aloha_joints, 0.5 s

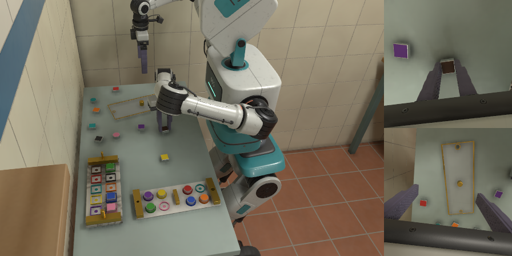R joints -11 128 23 110 128 -85 30, 373 -346 201, 0 0 -100, 0 100 0, 128. L joints 109 -5 -106 99 -73 71 16, 317 -90 24, 0 1 -100, -99 -14 0, 29. Torso joints 277. Base. Camera 515 1070 1014, -20 -74 -64, -97 23 5
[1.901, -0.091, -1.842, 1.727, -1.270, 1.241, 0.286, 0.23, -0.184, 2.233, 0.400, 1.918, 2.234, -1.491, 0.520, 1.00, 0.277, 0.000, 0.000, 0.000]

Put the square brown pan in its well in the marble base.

[1.923, 0.080, -1.805, 1.643, -1.223, 1.359, 0.001, 0.15, -0.184, 2.233, 0.401, 1.918, 2.234, -1.490, 0.520, 1.00, 0.277, 0.000, 0.000, 0.000]
